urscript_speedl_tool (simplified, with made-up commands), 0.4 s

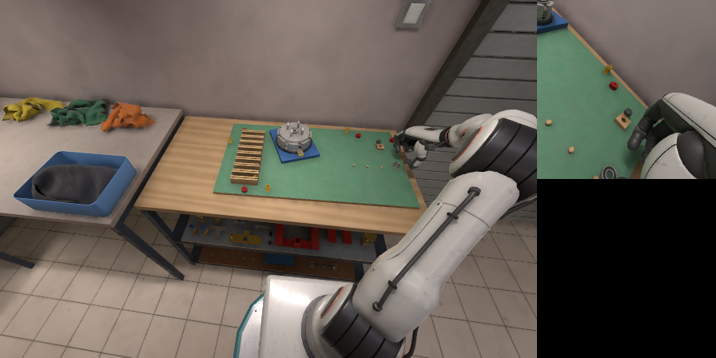R 558 648 626, -1 100 5, -19 -5 98, 26, tips 24 34 155, 24 100 156, 9 62 106, -14 57 94, -31 55 85. Base. Head 5 52. Camera 1466, 0 78 62, 100 0 0

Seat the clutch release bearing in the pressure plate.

speedl(in_tool([-0.001, -0.004, 0.045, 0.01, -0.02, 0.02]), a=5)
rq_move(224)
set_thumb([0.001, 0.018, -0.005])
set_index([0.001, -0.017, -0.004])
set_middle([0.000, 0.000, -0.008])
set_ring([0.000, 0.001, -0.007])
set_little([0.000, 0.001, -0.004])
set_base([0.000, 0.000, 0.000])
set_head([0.00, 0.00])
